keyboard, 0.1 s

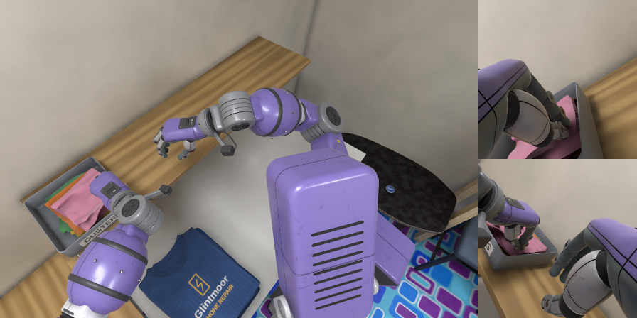R -170 538 375, -35 94 1, -94 -35 4, 24, tips 15 27 124, 21 66 125, 4 67 125, -12 67 122. L -345 626 318, -39 87 30, 70 49 -51, 0, tips 14 -41 124, 22 -51 126, 5 -50 126, -13 -47 122. Base. Camera 1826, 0 83 56, 100 0 0

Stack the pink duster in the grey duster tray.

R> x1 L> f1
